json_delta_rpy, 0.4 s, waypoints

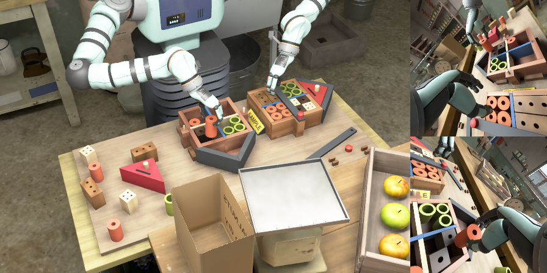R 498 -79 168, 1 0 -100, 87 50 1, 29, tips 13 17 104, 20 59 105, 6 58 105. L 456 161 179, 0 -1 -100, -63 78 0, 39, tips 13 -13 105, 20 -65 105, 5 -65 105. Base. Camera 1480 -458 1107, -68 25 -69, 38 93 -4

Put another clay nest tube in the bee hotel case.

{"right": {"position": {"x": -93.6, "y": 14.4, "z": -12.8}, "rotation": {"roll": 0.2, "pitch": 0.7, "yaw": 0.0}, "grip": 0.18, "thumb": {"thumb_x": 1.0, "thumb_y": 10.8, "thumb_z": -1.9}, "index": {"index_x": -0.8, "index_y": -6.5, "index_z": -1.5}, "middle": {"middle_x": 0.0, "middle_y": -3.3, "middle_z": -1.2}}, "left": {"position": {"x": 0.0, "y": 0.3, "z": 0.0}, "rotation": {"roll": 0.1, "pitch": 0.0, "yaw": 0.0}, "grip": 0.48, "thumb": {"thumb_x": -0.3, "thumb_y": 0.5, "thumb_z": 0.0}, "index": {"index_x": 0.0, "index_y": 0.3, "index_z": 0.0}, "middle": {"middle_x": 0.0, "middle_y": -0.1, "middle_z": 0.0}}, "base": {"forward": 0.0, "left": -0.2, "turn_left": 0.0}}
